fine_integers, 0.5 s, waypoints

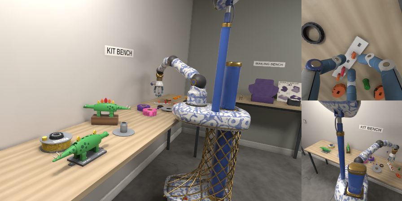R 425 -490 100, 0 0 -100, 21 -98 0, 26, tips 0 -21 147, 18 11 147, -18 10 147. Base. Camera 127 1425 434, 19 -96 -20, -98 -20 6
42517,-48989,10047,-31226,-3377,9,2605,0,-2095,14672,1842,1070,14687,-1819,1016,14665,0,0,0

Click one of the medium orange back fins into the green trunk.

42577,-48959,10035,-31233,-3378,22,2589,0,-2094,14677,1855,1067,14683,-1786,1005,14653,-422,-1568,1
